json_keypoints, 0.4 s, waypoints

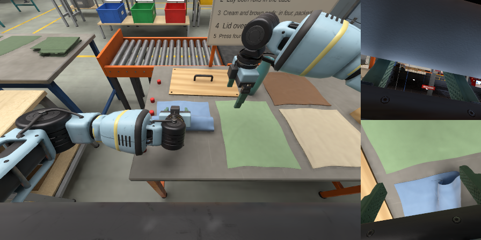R 577 -205 141, -1 -1 -100, -100 1 1, 110. L 568 17 56, 87 -2 -49, 2 100 -1, 71. Base. Head 0 53. Camera 197 0 477, 60 0 -80, 0 -100 0
{"right": {"points": [577.5, -204.3, 261.2, 641.7, -205.7, 140.8, 511.9, -204.2, 141.6]}, "left": {"points": [463.5, 19.6, 115.0, 568.7, 62.3, 55.4, 566.8, -28.3, 55.9]}, "base": [0.0, 0.0, 0.000], "head": [0.001, 0.925]}

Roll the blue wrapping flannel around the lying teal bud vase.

{"right": {"points": [577.5, -204.4, 261.1, 641.7, -205.7, 140.7, 511.9, -204.2, 141.5]}, "left": {"points": [486.9, 19.8, 103.9, 592.3, 62.3, 44.3, 590.2, -28.2, 44.8]}}
